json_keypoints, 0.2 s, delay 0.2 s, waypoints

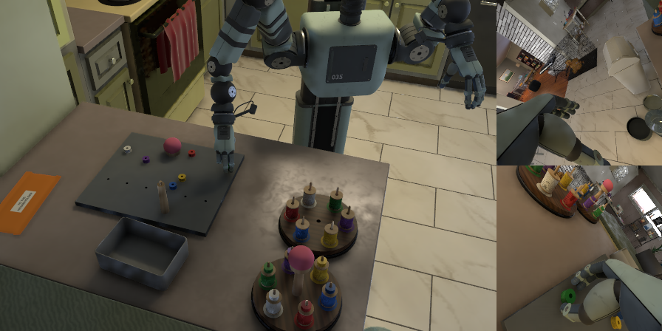R 372 -393 35, 0 0 -100, 100 -8 0, 30, tips 12 18 105, 20 60 105, 6 61 105, -8 34 55. L 446 167 280, 0 0 -100, -96 -29 0, 81, tips 13 10 103, 18 -89 104, 3 -89 105, -11 -90 102. Base. Camera 1383 -436 910, -75 7 -66, 9 100 0
{"right": {"points": [372.2, -392.6, 154.8, 347.2, -391.0, 34.9, 396.8, -395.0, 34.8], "thumb": [12.5, 18.1, 104.7], "index": [20.2, 60.2, 105.4], "middle": [5.5, 60.9, 104.9], "ring": [-8.4, 33.7, 55.3]}, "left": {"points": [446.2, 167.7, 400.4, 398.1, 152.7, 280.4, 494.3, 182.0, 280.3], "thumb": [12.6, 10.3, 103.3], "index": [17.7, -89.0, 104.3], "middle": [3.4, -89.5, 105.3], "ring": [-10.6, -90.1, 102.1]}, "base": [0.0, 0.0, 0.000]}

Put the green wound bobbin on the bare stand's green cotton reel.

{"right": {"points": [372.1, -393.2, 149.1, 348.9, -390.6, 29.1, 395.4, -394.6, 29.1], "thumb": [12.4, 20.1, 104.6], "index": [20.2, 59.1, 105.4], "middle": [5.5, 59.6, 105.3], "ring": [-8.4, 33.7, 54.8]}, "left": {"points": [446.0, 167.7, 400.4, 398.0, 153.1, 280.3, 494.4, 181.9, 280.4]}, "base": [-0.2, 0.2, 0.000]}
